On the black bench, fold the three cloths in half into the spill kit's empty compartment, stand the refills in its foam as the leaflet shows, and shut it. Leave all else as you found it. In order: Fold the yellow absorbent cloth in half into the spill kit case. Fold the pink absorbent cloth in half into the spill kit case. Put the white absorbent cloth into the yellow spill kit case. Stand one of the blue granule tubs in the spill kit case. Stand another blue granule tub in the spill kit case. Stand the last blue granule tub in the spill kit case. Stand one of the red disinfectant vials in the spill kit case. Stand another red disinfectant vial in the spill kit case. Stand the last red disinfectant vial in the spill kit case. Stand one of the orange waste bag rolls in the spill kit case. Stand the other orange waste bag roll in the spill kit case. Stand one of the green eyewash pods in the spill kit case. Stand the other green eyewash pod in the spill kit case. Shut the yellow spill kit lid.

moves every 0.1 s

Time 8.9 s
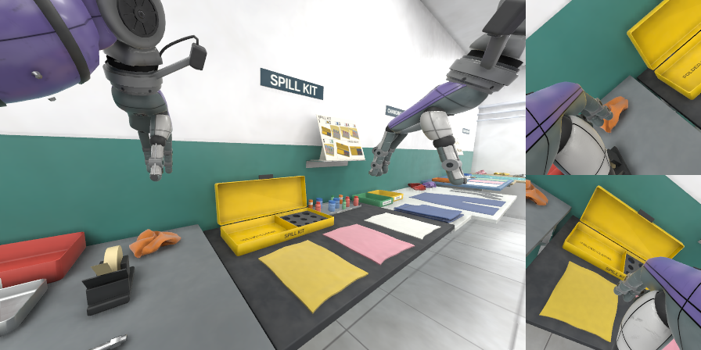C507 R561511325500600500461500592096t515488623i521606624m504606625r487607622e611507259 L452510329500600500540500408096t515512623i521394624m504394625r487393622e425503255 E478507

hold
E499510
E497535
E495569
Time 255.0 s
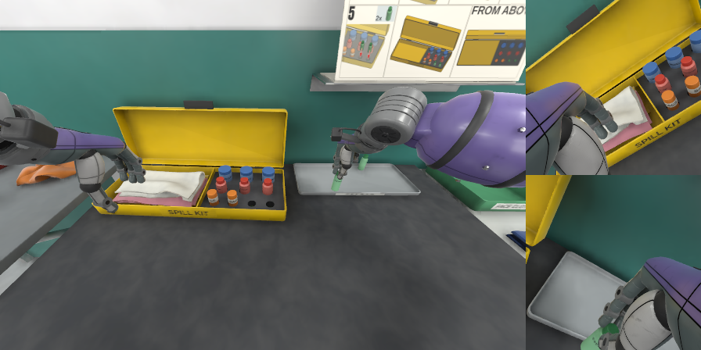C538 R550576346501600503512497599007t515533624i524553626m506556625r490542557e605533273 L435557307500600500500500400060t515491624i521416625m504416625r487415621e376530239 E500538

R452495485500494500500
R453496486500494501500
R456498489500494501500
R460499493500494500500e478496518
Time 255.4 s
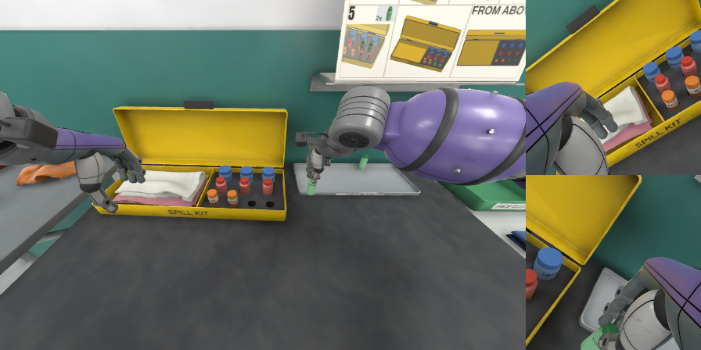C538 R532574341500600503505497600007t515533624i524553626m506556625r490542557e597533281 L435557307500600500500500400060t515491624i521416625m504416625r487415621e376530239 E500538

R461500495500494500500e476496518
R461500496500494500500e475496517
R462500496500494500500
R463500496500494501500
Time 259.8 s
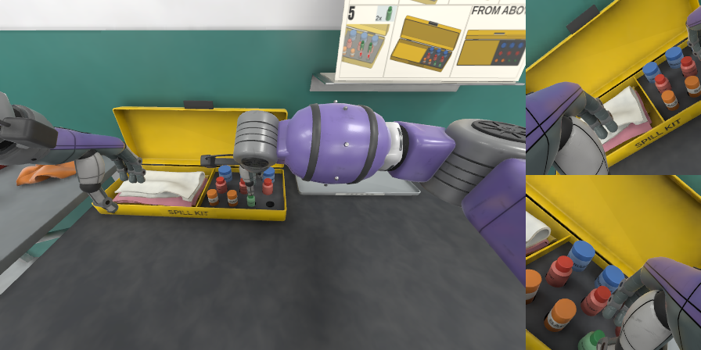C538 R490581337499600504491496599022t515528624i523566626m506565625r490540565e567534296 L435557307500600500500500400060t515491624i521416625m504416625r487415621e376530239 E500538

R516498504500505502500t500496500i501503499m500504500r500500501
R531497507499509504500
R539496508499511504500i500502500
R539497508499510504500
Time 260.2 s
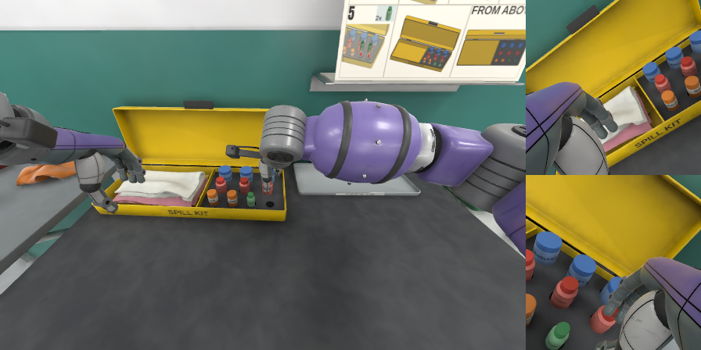C538 R501580340495600503502497600029t515525624i524568625m506569625r490540566e576535293 L435557307500600500500500400060t515491624i521416625m504416625r487415621e376530239 E500538

R538496508499510504500
R539497509499511505500
R541498511500513504500
R542501514502514504500
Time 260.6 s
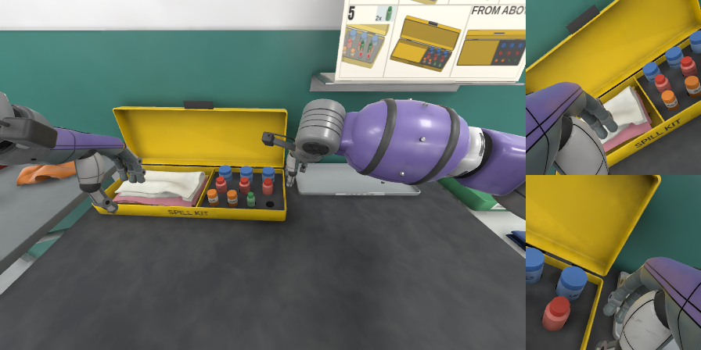C538 R520579345489599504521498598029t515525624i524569625m506569625r490540566e588535287 L435557307500600500500500400060t515491624i521416625m504416625r487415621e376530239 E500538

R543501515503514504500
R543502515502515504500
R544502515502515504500
R544502515503515503500
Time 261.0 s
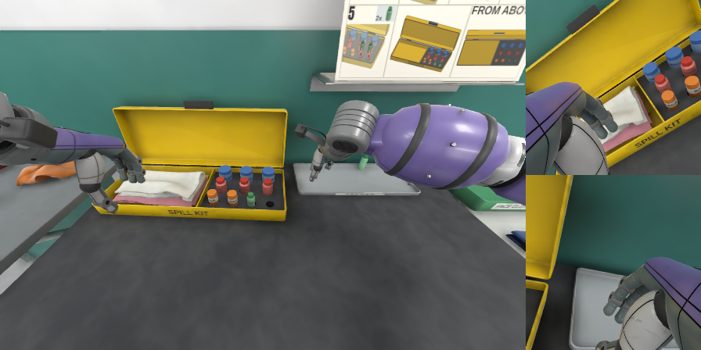C538 R539580352484598511542497591029t515525624i524569625m506569625r490540566e597537281 L435557307500600500500500400060t515491624i521416625m504416625r487415621e376530239 E500538

R543502514503515503500
R542502514503514504500
R543502515503514504500
R544502515502515504500e510499490
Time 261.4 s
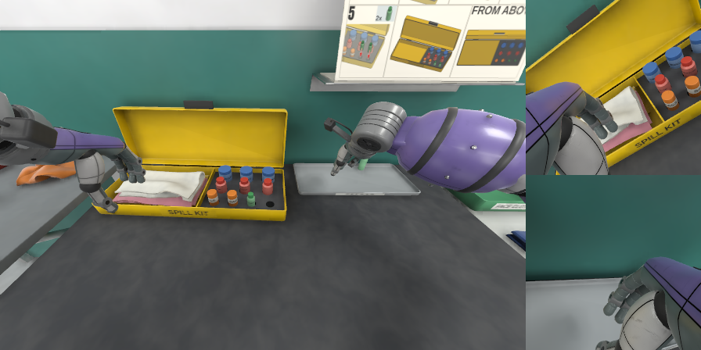C538 R557580358481596519561497579029t515525624i524569625m506569625r490540566e603539275 L435557307500600500500500400060t515491624i521416625m504416625r487415621e376530239 E500538

R542502514502514504500
R543501514503514504500
R543501515503515504500
R542502515503515503500
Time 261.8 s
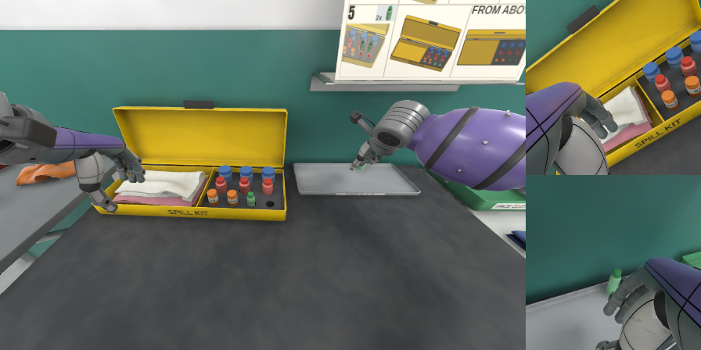C538 R575581365480594526577499564029t515525624i524569625m506569625r490540566e606539272 L435557307500600500500500400060t515491624i521416625m504416625r487415621e376530239 E500538

R533503519502512502500
R525504524502510501500
R521504527502510500500
R520504528502510500500
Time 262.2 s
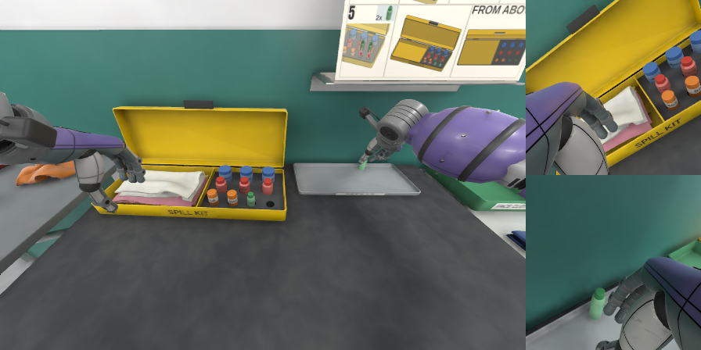C538 R587582375483593531586499551029t515525624i524569625m506569625r490540566e602540276 L435557307500600500500500400060t515491624i521416625m504416625r487415621e376530239 E500538

R520504527502509501500
R519504526502508501500
R513503521501506500500
R506501515
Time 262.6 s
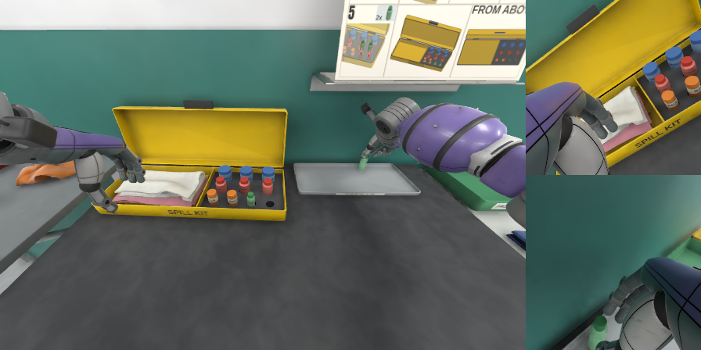C538 R594584385485593534591499542029t515525624i524569625m506569625r490540566e594541283 L435557307500600500500500400060t515491624i521416625m504416625r487415621e376530239 E500538

R503500512
R503500510
R502500507
hold
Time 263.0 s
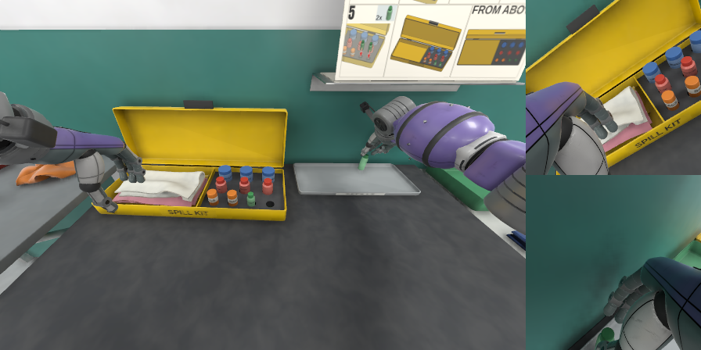C538 R595584389485593534591499542029t515525624i524569625m506569625r490540566e589540286 L435557307500600500500500400060t515491624i521416625m504416625r487415621e376530239 E500538

hold
hold
R500505500
R500509500
R500511501
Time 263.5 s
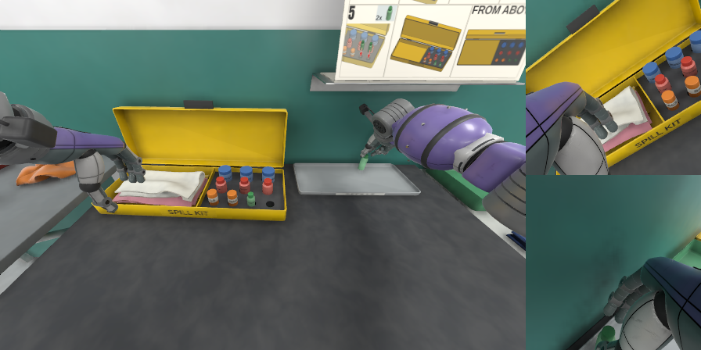C538 R595586389485593534591499542029t515525624i524569625m506569625r490540566e589541286 L435557307500600500500500400060t515491624i521416625m504416625r487415621e376530239 E500538

R500509501
R500506500
R501502500
hold
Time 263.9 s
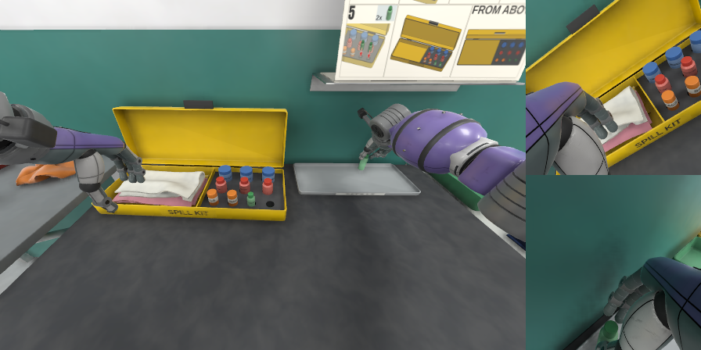C538 R595588389485593534591499542029t515525624i524569625m506569625r490540566e588542287 L435557307500600500500500400060t515491624i521416625m504416625r487415621e376530239 E500538

hold
Rt500503500i500498500m500497500
R500500500t500505500i500496500m500495500
Rt500505500m500495500
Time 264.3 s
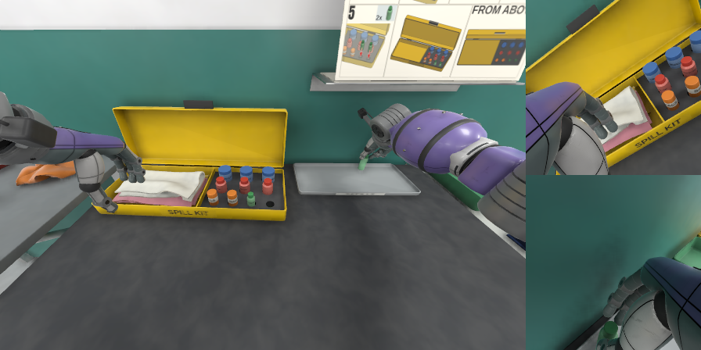C538 R595588389485593534591499542023t515528624i524566625m506565625r490540566e588542287 L435557307500600500500500400060t515491624i521416625m504416625r487415621e376530239 E500538

Rt500504500i500496500m500495500
Rt500504500i500496500m500495500
Rt500504500i500496500m500495500
Rt500504500i500496500m500495500
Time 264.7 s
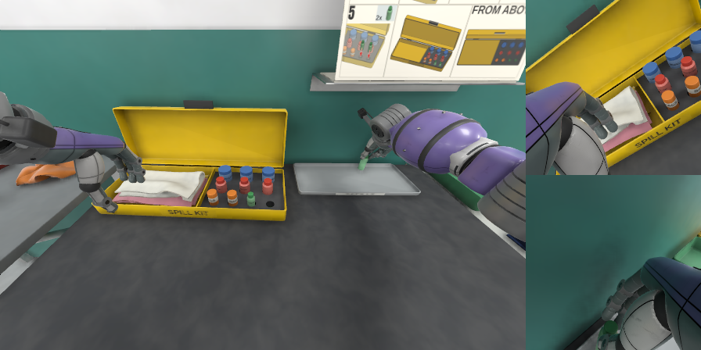C538 R595588389485593534591499542014t515532625i524561625m506560626r490540566e588542287 L435557307500600500500500400060t515491624i521416625m504416625r487415621e376530239 E500538

Rt500499500i500496500m500499499
Ri500496500
Ri500496500
Ri500495500
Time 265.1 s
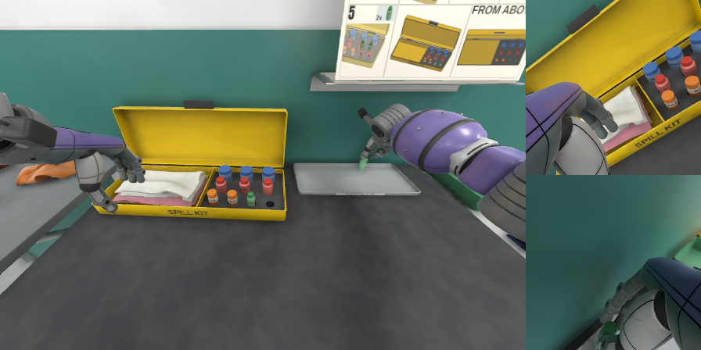C538 R595588389485593534591499542013t515531625i524556625m506559625r490540566e588542287 L435557307500600500500500400060t515491624i521416625m504416625r487415621e376530239 E500538

Ri500495500m500501500
hold
Rt500506499i499499499m500499500r500500499
Rt500507498r500500497
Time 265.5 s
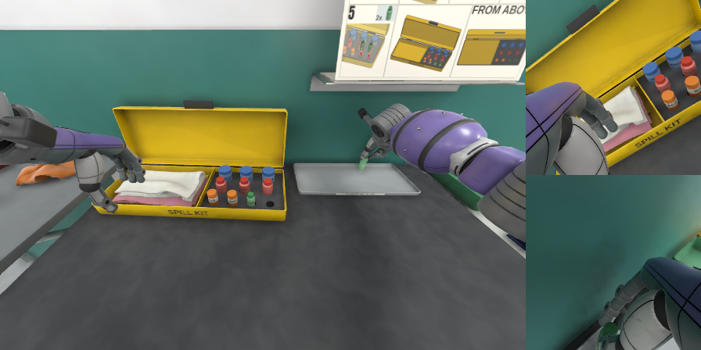C538 R595588389485593534591499542011t515532624i524555626m506559625r490540565e588542287 L435557307500600500500500400060t515491624i521416625m504416625r487415621e376530239 E500538

Ri499499499m500498499
Rt501504499i499497499r500500497
Rm500497499r500501498
Rt501504499r500501498
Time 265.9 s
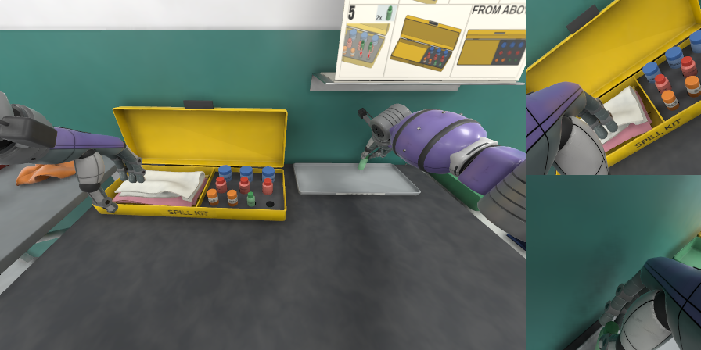C538 R595588389485593534591499542010t515532624i524555625m506559625r490541562e588542287 L435557307500600500500500400060t515491624i521416625m504416625r487415621e376530239 E500538

Rr500501498
Rt501505499
hold
R500498500
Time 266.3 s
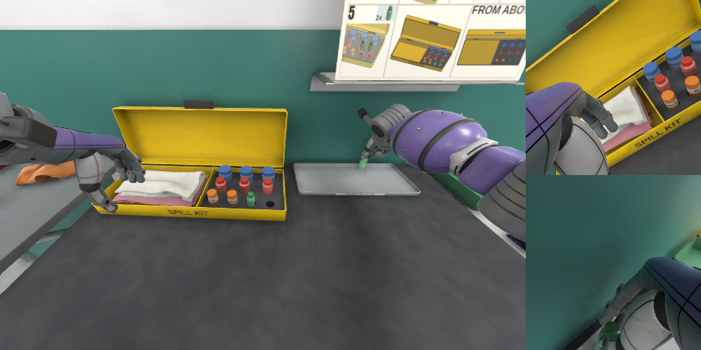C538 R595588389485593534591499542009t515533624i524555625m506559625r490541560e588542287 L435557307500600500500500400060t515491624i521416625m504416625r487415621e376530239 E500538

R500495499
R500493499
R500493499
R500494499
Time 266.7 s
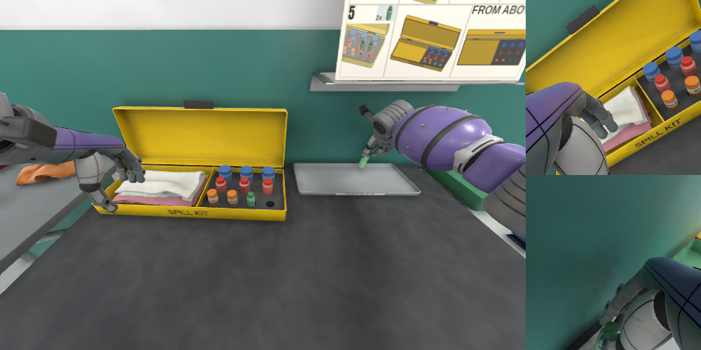C538 R595586389485593534591499542009t515533624i524555625m506559625r490541560e589541286 L435557307500600500500500400060t515491624i521416625m504416625r487415621e376530239 E500538

R499494497500499500500
R495495489500497500500
R491495480500495500500
R489496475500493500500
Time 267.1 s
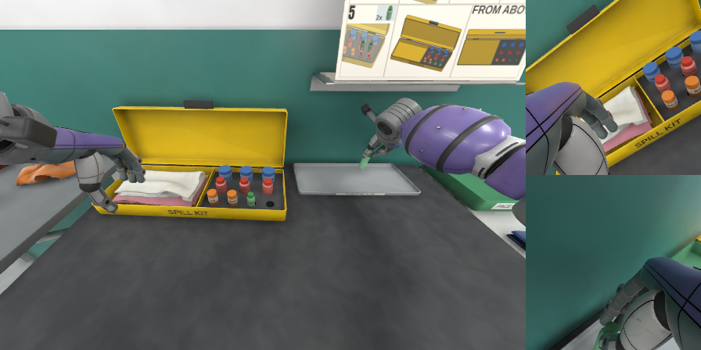C538 R592583383484593534588498547009t515533624i524555625m506558625r490541560e595541282 L435557307500600500500500400060t515491624i521416625m504416625r487415621e376530239 E500538

R488497474500493500500t501505499i499496499m500498499r500500499
R488498475500493500500t501506499
R487498474499493500500m500497499r500501498
R488497474499493501500t502507498i499495498
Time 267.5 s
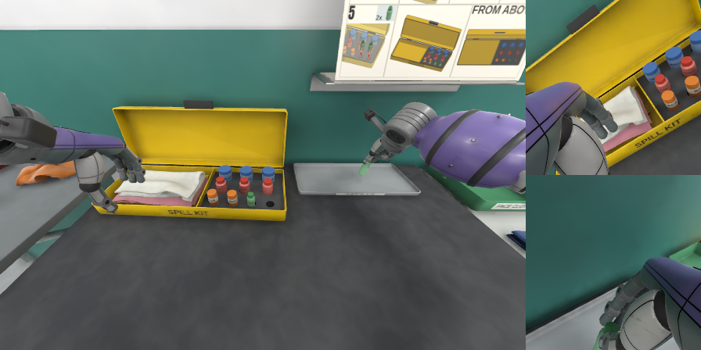C538 R587582372481593532583498556008t515533624i523555626m506558625r490542558e605541274 L435557307500600500500500400060t515491624i521416625m504416625r487415621e376530239 E500538

R486496475499492501500
R480495476499490500500
R473494476500489500500e511494486
R470494477500488501500
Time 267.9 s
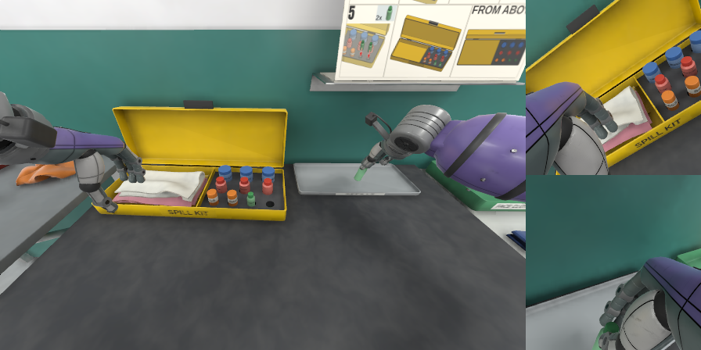C538 R577580361476593529574498567008t515534624i523554625m506558625r490542558e611539267 L435557307500600500500500400060t515491624i521416625m504416625r487415621e376530239 E500538

R469493477499488501500
R469493477499488500500
R469493478500488500500
R468493478500488500500
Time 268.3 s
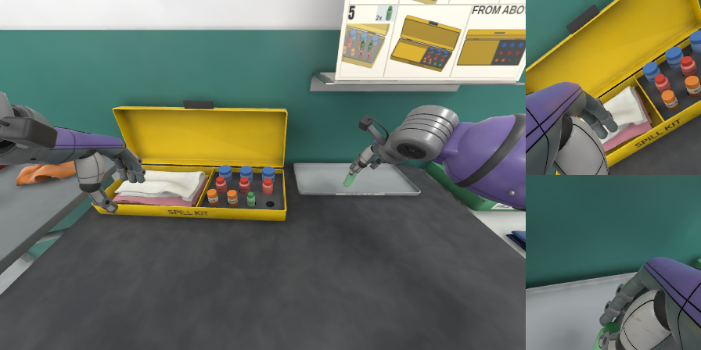C538 R564577351472593524561498579008t515534624i523554625m506558625r490542558e613538263 L435557307500600500500500400060t515491624i521416625m504416625r487415621e376530239 E500538

R471493479499489500500
R482496486499493500500t501504499i500496499
R494499495r500500501
hold
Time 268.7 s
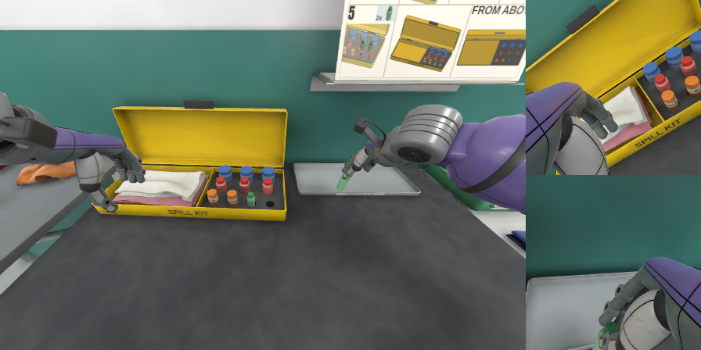C538 R557576346470593521554498584008t515533624i524554626m506558625r490542558e613538263 L435557307500600500500500400060t515491624i521416625m504416625r487415621e376530239 E500538

R500500501500500501500i499497499r500499501
Rm500499500
R500500500
R497500499500499500500
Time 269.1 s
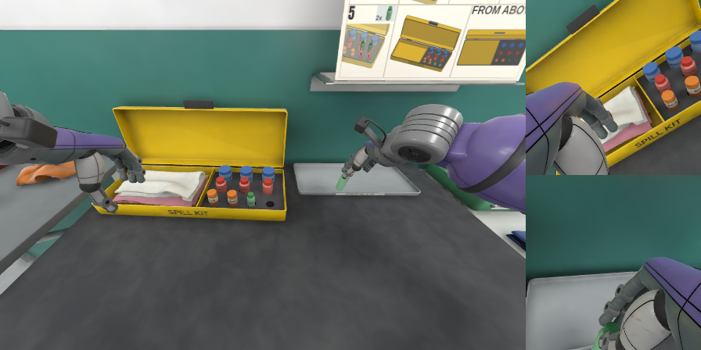C538 R557576346469593521554499584008t515533624i524554626m506558625r490541559e614538263 L435557307500600500500500400060t515491624i521416625m504416625r487415621e376530239 E500538

R482500496500496498500
R465499494500493497500
R456498492500492497500
R456498492499492497500e484496522
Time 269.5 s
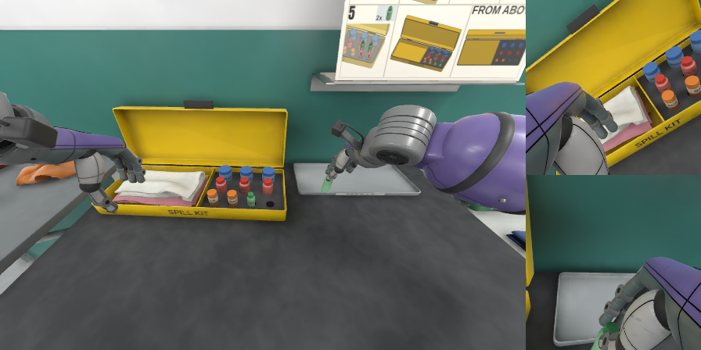C538 R543575343471594518545497589008t515533624i524554626m506558625r490541559e609538268 L435557307500600500500500400060t515491624i521416625m504416625r487415621e376530239 E500538

R456499491499491497500
R457499491500491497500
R456499491500491497500
R458499493500492497500
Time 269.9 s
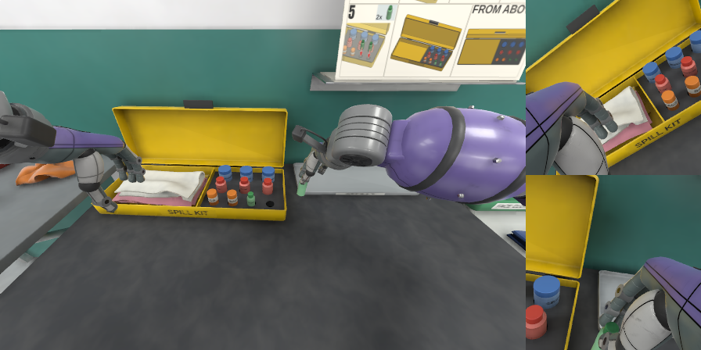C538 R524574339473595514533495594008t515533624i524554626m506558625r490541559e600537279 L435557307500600500500500400060t515491624i521416625m504416625r487415621e376530239 E500538

R461501495500493498500
R464503497500494500500
R466504497500494501500
R469505497500494500500
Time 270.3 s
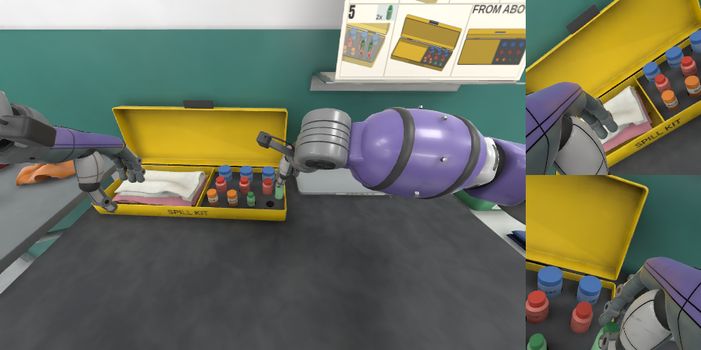C538 R509576337473596512524495597008t515533624i524554626m506558625r490541559e590538286 L435557307500600500500500400060t515491624i521416625m504416625r487415621e376530239 E500538

R479508499m500498499
R491510500
R497512500
R498512500
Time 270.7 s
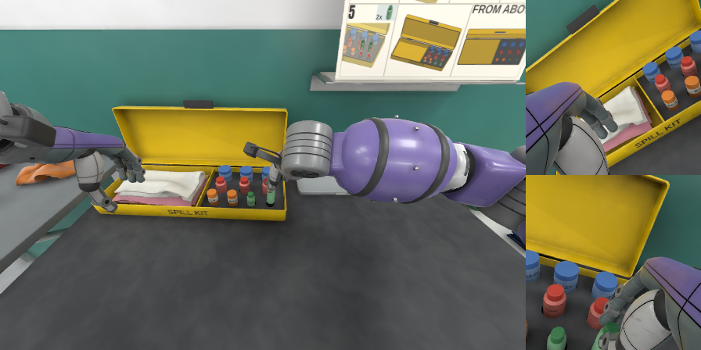C538 R504580337473596511522495597008t515533624i524554626m506558625r490541559e585540289 L435557307500600500500500400060t515491624i521416625m504416625r487415621e376530239 E500538

R499507500
hold
hold
R500501499501500499500
R499503499501500498500
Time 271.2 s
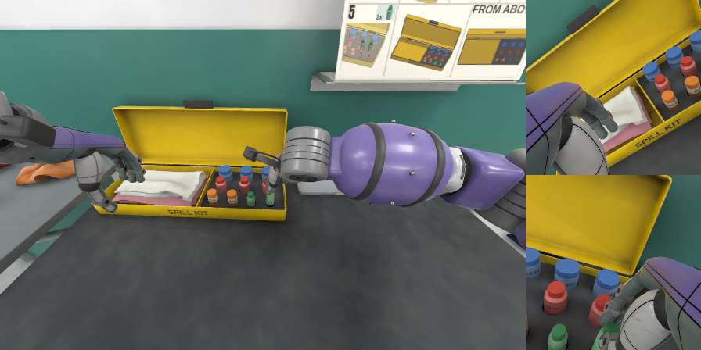C538 R504581337473596512522495597008t515533624i524554626m506558625r490541559e585541289 L435557307500600500500500400060t515491624i521416625m504416625r487415621e376530239 E500538

R499503499501500498500
R499503500
R500504500
R500504500
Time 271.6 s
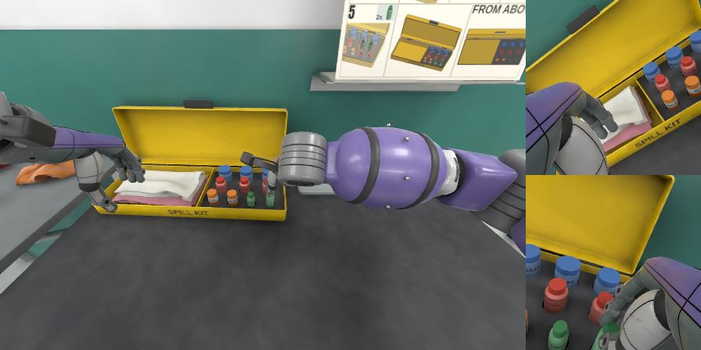C538 R504583337475596513522493597008t515533624i524554626m506558625r490541559e584541289 L435557307500600500500500400060t515491624i521416625m504416625r487415621e376530239 E500538

R500505500
R500506500
R500507500
R500507500
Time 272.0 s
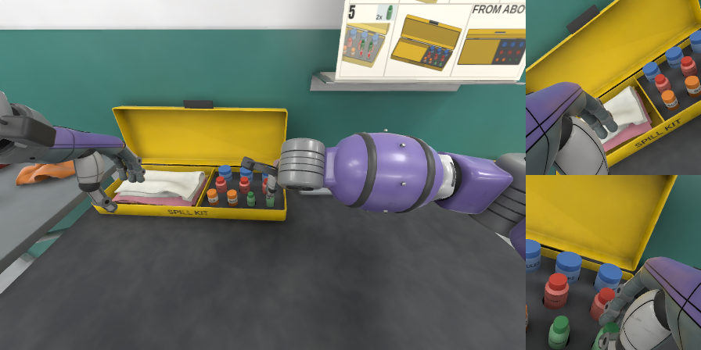C538 R504585337475596513522493597008t515533624i524554626m506558625r490541559e584543289 L435557307500600500500500400060t515491624i521416625m504416625r487415621e376530239 E500538

R500507500
R500506500
R500504500
hold
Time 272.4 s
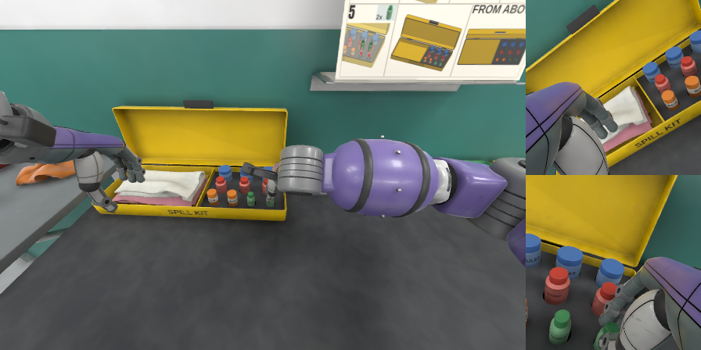C538 R504588337475596513522493597008t515533624i524554626m506558625r490541559e584544289 L435557307500600500500500400060t515491624i521416625m504416625r487415621e376530239 E500538

hold
Rt501503499
Rt500501500i500499500m500499500
Rt500499500i500501500m500501500
